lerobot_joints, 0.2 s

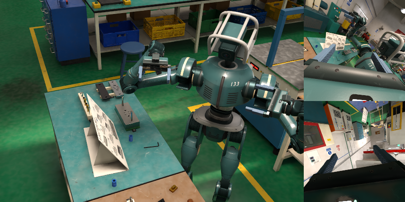R joints 75 53 -12 124 -114 89 30, 451 -253 635, 92 32 -21, -33 94 -2, 110. L joints 66 39 -10 98 -44 87 -2, 375 162 608, -20 -97 -11, -90 14 41, 110. Torso joints 476. Base. Camera 1555 145 1367, -76 -28 -59, -37 93 4
{"right_j1.pos": 75.0, "right_j2.pos": 52.6, "right_j3.pos": -12.2, "right_j4.pos": 124.2, "right_j5.pos": -113.6, "right_j6.pos": 89.2, "right_j7.pos": 30.0, "right_grip.pos": 100, "left_j1.pos": 65.5, "left_j2.pos": 39.0, "left_j3.pos": -10.4, "left_j4.pos": 98.1, "left_j5.pos": -43.8, "left_j6.pos": 87.4, "left_j7.pos": -1.8, "left_grip.pos": 100, "t1.pos": 476.5, "forward.pos": 0.0, "left.pos": 0.0, "turn_left.pos": 0.0}

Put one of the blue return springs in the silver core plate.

{"right_j1.pos": 71.4, "right_j2.pos": 52.3, "right_j3.pos": -10.8, "right_j4.pos": 124.6, "right_j5.pos": -114.0, "right_j6.pos": 86.0, "right_j7.pos": 29.4, "right_grip.pos": 100, "left_j1.pos": 65.6, "left_j2.pos": 39.0, "left_j3.pos": -10.5, "left_j4.pos": 98.1, "left_j5.pos": -43.8, "left_j6.pos": 87.4, "left_j7.pos": -1.8, "left_grip.pos": 100, "t1.pos": 476.4, "forward.pos": 0.1, "left.pos": 0.0, "turn_left.pos": 0.0}
